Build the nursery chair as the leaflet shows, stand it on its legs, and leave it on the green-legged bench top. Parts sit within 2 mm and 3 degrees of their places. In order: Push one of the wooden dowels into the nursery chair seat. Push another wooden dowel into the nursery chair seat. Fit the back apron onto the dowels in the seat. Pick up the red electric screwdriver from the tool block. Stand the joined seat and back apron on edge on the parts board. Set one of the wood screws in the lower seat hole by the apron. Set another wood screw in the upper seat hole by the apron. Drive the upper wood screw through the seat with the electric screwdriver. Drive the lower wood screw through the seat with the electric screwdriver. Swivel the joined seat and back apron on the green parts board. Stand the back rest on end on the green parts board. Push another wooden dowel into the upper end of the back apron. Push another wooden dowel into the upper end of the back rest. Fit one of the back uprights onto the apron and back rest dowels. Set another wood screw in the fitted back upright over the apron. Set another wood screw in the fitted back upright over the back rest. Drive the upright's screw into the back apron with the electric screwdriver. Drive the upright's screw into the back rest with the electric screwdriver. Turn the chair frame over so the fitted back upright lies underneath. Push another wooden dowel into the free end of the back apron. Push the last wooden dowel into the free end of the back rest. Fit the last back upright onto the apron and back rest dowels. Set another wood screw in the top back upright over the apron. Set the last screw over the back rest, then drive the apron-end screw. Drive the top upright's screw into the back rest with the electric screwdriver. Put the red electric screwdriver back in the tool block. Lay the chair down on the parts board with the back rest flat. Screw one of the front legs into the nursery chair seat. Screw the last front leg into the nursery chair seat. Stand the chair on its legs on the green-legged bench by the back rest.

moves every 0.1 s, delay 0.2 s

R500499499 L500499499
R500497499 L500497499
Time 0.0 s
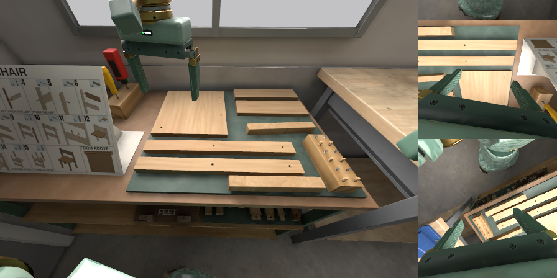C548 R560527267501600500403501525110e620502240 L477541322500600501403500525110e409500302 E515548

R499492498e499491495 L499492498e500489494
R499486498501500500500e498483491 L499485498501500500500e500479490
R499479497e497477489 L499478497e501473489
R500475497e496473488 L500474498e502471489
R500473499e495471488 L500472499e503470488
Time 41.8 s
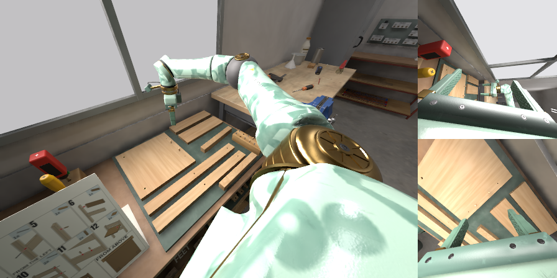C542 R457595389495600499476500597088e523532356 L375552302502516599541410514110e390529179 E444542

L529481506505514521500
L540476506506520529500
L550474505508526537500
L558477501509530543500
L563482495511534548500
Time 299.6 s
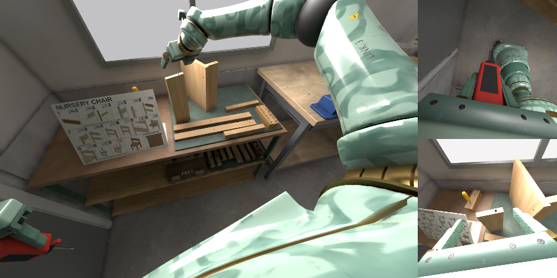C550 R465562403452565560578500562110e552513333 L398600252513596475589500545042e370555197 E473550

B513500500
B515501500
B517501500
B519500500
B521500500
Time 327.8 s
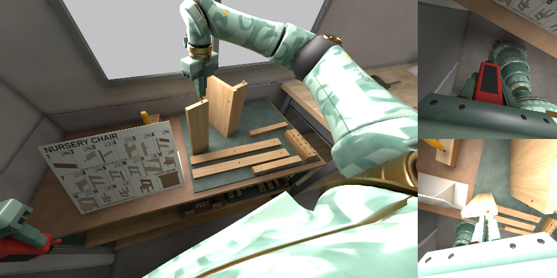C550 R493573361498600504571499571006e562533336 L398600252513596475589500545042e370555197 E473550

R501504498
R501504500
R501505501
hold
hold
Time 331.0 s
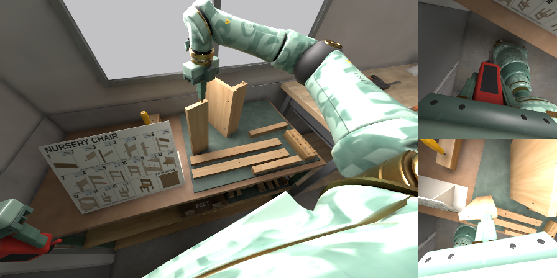C550 R492576362496600507571498571000e563535337 L398600253513596475589500545042e370556198 E473550

R501517501
R500501502500500500510
R500501502500500500505
hold
hold
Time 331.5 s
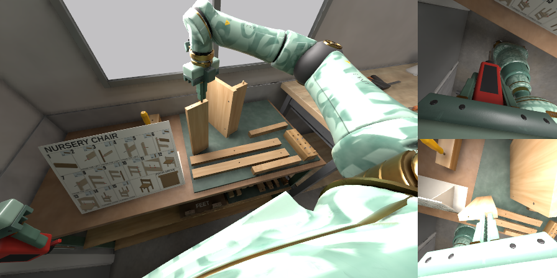C550 R492576361496600507571498571010e563535337 L398600252513596475589500545042e370555198 E473550

hold
hold
hold
hold
hold
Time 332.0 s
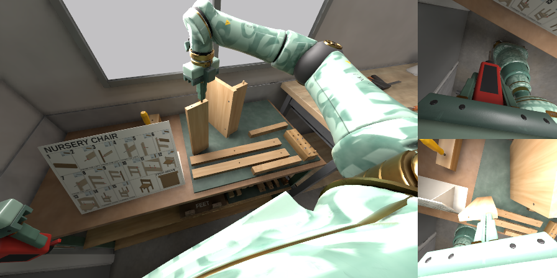C550 R492576361496600507571498571000e563535336 L398600252513596475589500545042e370555198 E473550

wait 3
R501500500500500500540
R502491499499499500540
R506484495498498499540
R518490485499494499526
R530503475500489499500
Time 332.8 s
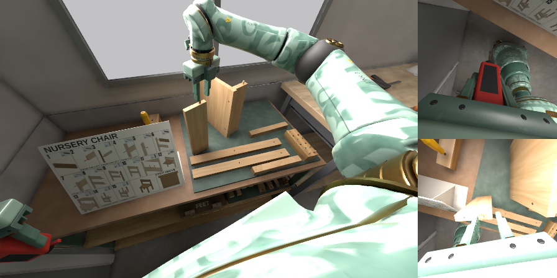C550 R493574361496600506570499571046e563534336 L398600252513596475589500545042e370555197 E473550

R538513470500486499500
R540516468499484498500
R540519470499483498500
R539524472499482498500
R536532479499482499500
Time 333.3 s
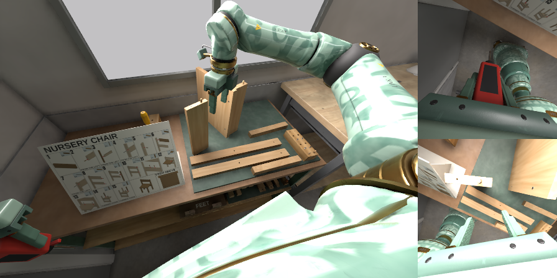C550 R509578348497600505553498585062e579535333 L398600252513596475589500545042e370555197 E473550

R533539488499481499500
R527544498499482499500
R520547506499483499500
R515548512499484499500
R513549514500484499500
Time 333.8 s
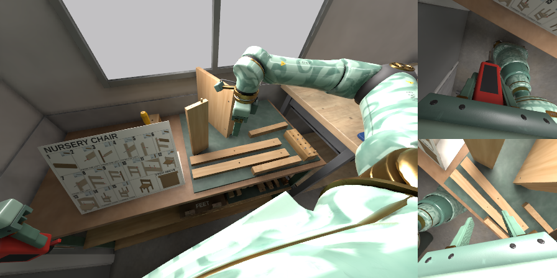C550 R526597341498600502522498598062e597541324 L398600252513596475589500545042e370555197 E473550

R513549515500484499500
R513549515500485499500
R513549515500485499500
R512547515500485500500
R511541513500487500500
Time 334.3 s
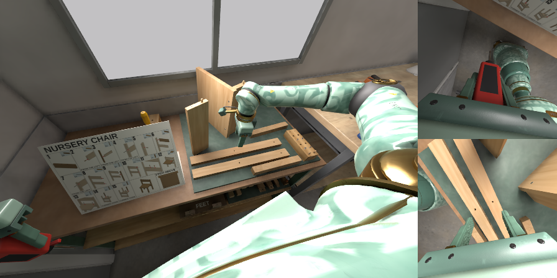C550 R533623349500600500493500600062e599549322 L398600252513596475589500545042e370555197 E473550

R508532510500490500500
R505520506501493500500
R502510503
hold
R500500500500500500500
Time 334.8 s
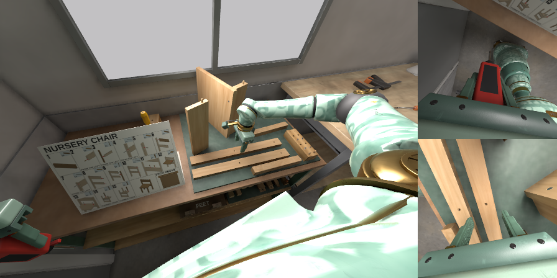C550 R537640354500600500474500597062e596556322 L398600252513596475589500545042e370555197 E473550

hold
hold
hold
R499509499
R497518499500499500500
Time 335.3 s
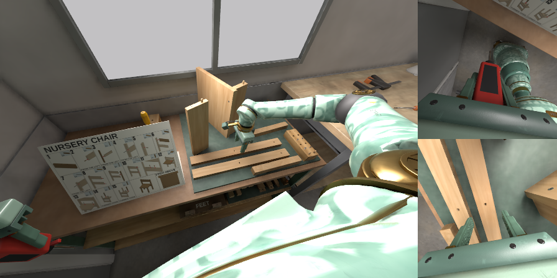C550 R537641354500600500474500597062e596556322 L398600252513596475589500545042e370555197 E473550

R498522499
R500520500
R501519500
R501518499
R500511499
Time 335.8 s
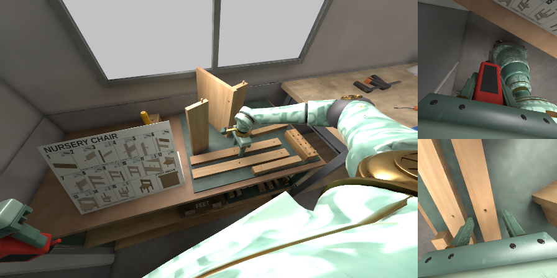C550 R536650354500600500473500596062e593560323 L398600252513596475589500545042e370555197 E473550

R500504500
hold
R500499500500500500460
R500499500500500500460
R500499500500500500460
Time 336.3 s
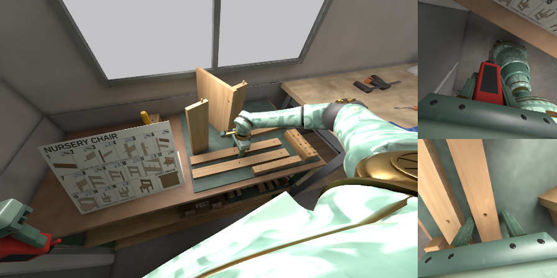C550 R536654354500600500473500596061e591563323 L398600252513596475589500545042e370555198 E473550

R500499500500500500490
R500499500500500500490
R500499500501500500490
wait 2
R501482499
R500463499
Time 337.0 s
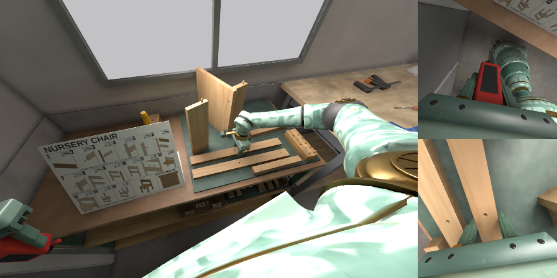C550 R536654354500600500473500596044e591563323 L398600252513596475589500545042e370555197 E473550

R500447500
R500439499499500500500
R500435499
R500435498
R500436498
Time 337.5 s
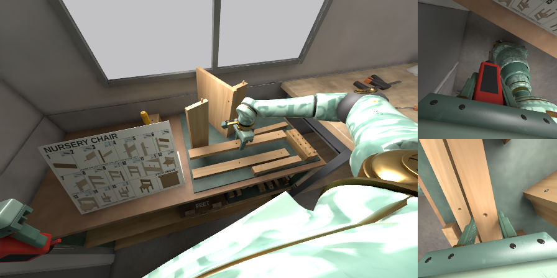C550 R536635354500600501473500596044e597554322 L398600252513596475589500545042e370555197 E473550

R499436499
R499436499499500501500
R499436499
R500436499500501501500
R500437500500503500500
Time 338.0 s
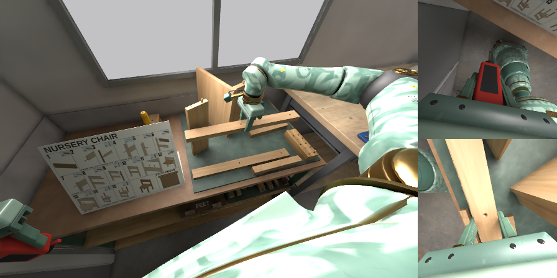C550 R536602354500600500473500596044e601542321 L398600252513596475589500545042e370555197 E473550

R498442503499510500500
R495451507499517500500
R494468511500523500500
R494485513500527500500
R494495513500529500500
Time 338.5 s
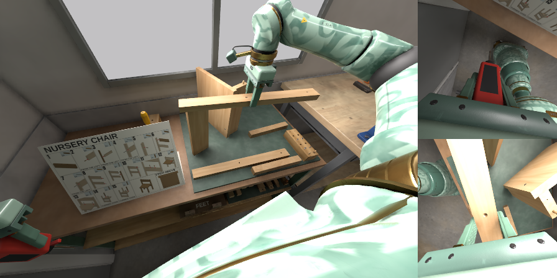C550 R535573356500600499487501599044e598532323 L398600252513596475589500545042e370555197 E473550

R494497513500528500500
R494496514501528500500
R493496514500528500500
R493497513500529500500
R494497513500529500500
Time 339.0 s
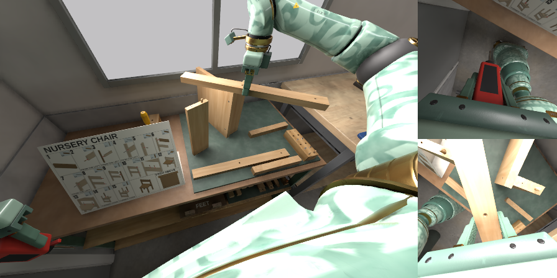C550 R532569363500600500539500592044e592531326 L398600252513596475589500545042e370555197 E473550

R494496513500528500500
R494496514500528500500
R493497513500528500500
R494497513501528499500
R494496513500528499500
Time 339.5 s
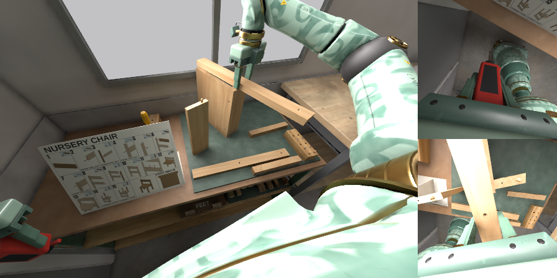C550 R528568370500600499581500559044e586531330 L398600252513596475589500545042e370555197 E473550

R494496513500528500500
R494496514501528500500e487495504
R494497513501528500500e487494504
R493496513500528500500e485493504
R494497513500529500500e485495504
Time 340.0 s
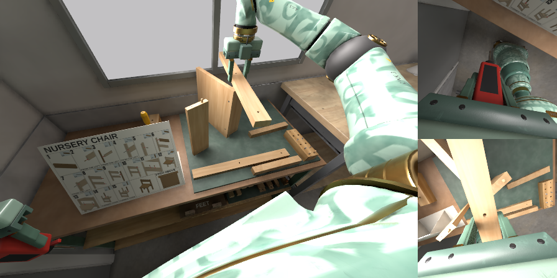C550 R525567378501600500600499509044e578531333 L398600252513596475589500545042e370555197 E473550

R494496514501529500500e486496503
R494496513501528500500e484497504
R494496513500528500500e483494503
R493496513500528500500e483494502
R494496513500527500500
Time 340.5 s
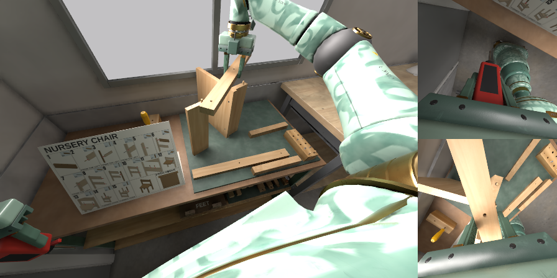C550 R521566385501600500590499457044e570529335 L398600252513596475589500545042e370556197 E473550

R495498511500524500500
R497507507501516500500e491501502
R499517503501507499500e500507500
R500515501500502500500e500507501
R500509500
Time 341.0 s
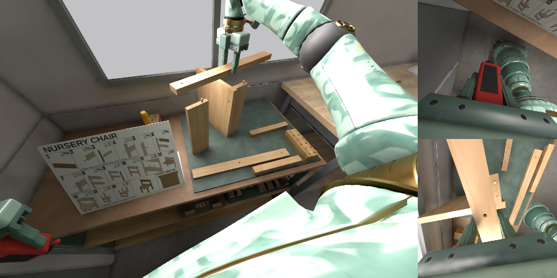C550 R518566391501600500562499422044e562527336 L398600252513596475589500545042e370555197 E473550

hold
hold
hold
hold
R509500493501500499500
